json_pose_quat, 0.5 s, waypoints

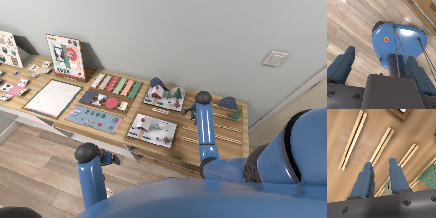R 447 -292 145, 0 0 -100, 98 18 0, 30. L 299 232 156, 0 -1 -100, 0 -100 1, 94. Base. Camera 98 -16 898, 53 -12 -84, -22 -98 0
{"right": {"position": [0.447, -0.292, 0.145], "rotation": [0.002, -0.640, -0.769, -0.001], "gripper": 0.030}, "left": {"position": [0.299, 0.232, 0.156], "rotation": [0.003, 1.000, 0.000, 0.000], "gripper": 0.094}, "base": [0.000, 0.000, 0.000]}

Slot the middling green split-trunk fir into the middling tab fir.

{"right": {"position": [0.469, -0.412, 0.142], "rotation": [0.003, -0.831, -0.556, 0.002]}}
